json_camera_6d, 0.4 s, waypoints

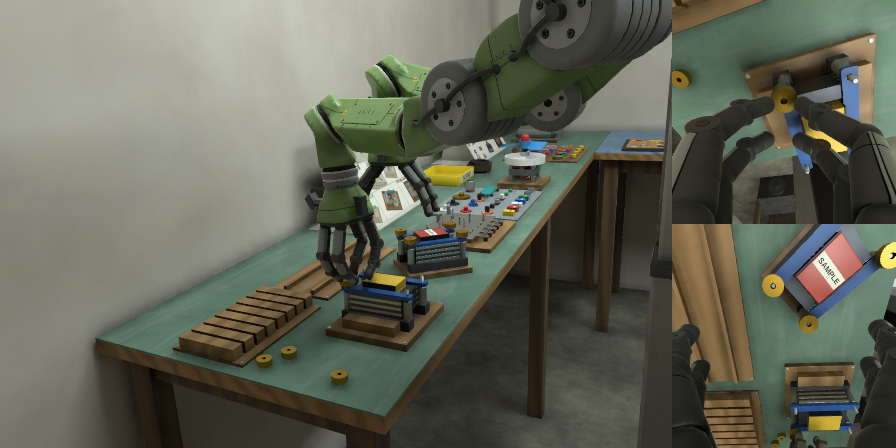R 120 -35 1206, 8 96 28, 86 8 -50, 126, tips 18 -80 143, 18 80 143, -18 80 143, -18 -80 143. L 30 83 1000, 14 97 21, 74 -24 63, 16, tips 19 16 146, 18 -16 146, -18 -16 146, -18 16 146. Base. Camera 464, -7 -96 -28
{"right": {"position": [0.120, -0.035, 1.206], "rotation": [0.501, -0.279, 0.819, 0.862, 0.079, -0.501], "gripper": 0.126, "thumb": [0.018, -0.080, 0.143], "index": [0.018, 0.080, 0.143], "middle": [-0.018, 0.080, 0.143], "ring": [-0.018, -0.080, 0.143]}, "left": {"position": [0.030, 0.083, 1.000], "rotation": [-0.662, -0.067, 0.747, 0.737, -0.242, 0.631], "gripper": 0.016, "thumb": [0.019, 0.016, 0.146], "index": [0.018, -0.016, 0.146], "middle": [-0.018, -0.016, 0.146], "ring": [-0.018, 0.016, 0.146]}, "base": [0.000, 0.000, 0.000]}

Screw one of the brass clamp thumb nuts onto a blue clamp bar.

{"right": {"position": [0.120, -0.035, 1.206], "rotation": [0.501, -0.280, 0.819, 0.862, 0.078, -0.501], "gripper": 0.126, "thumb": [0.018, -0.080, 0.143], "index": [0.018, 0.080, 0.144], "middle": [-0.018, 0.079, 0.144], "ring": [-0.018, -0.079, 0.144]}, "left": {"position": [0.034, 0.081, 1.005], "rotation": [-0.901, 0.045, 0.432, 0.403, -0.286, 0.870], "gripper": 0.003, "thumb": [0.019, 0.008, 0.147], "index": [0.018, -0.013, 0.146], "middle": [-0.018, -0.008, 0.147], "ring": [-0.018, 0.010, 0.146]}, "base": [0.000, 0.000, 0.000]}
